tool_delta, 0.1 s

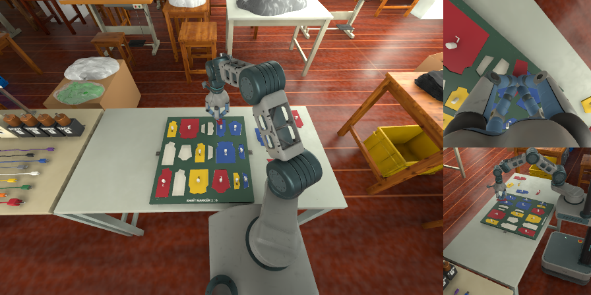R -20 649 642, 0 100 1, 100 0 -6, 5, tips 0 -12 156, 13 0 157, 0 12 157, -11 0 157. Base. Head -4 56. Camera 719, 0 83 56, 100 0 0

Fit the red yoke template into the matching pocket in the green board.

R475478502500499531495t500520488i470500479m500470479r530500478 B500500500
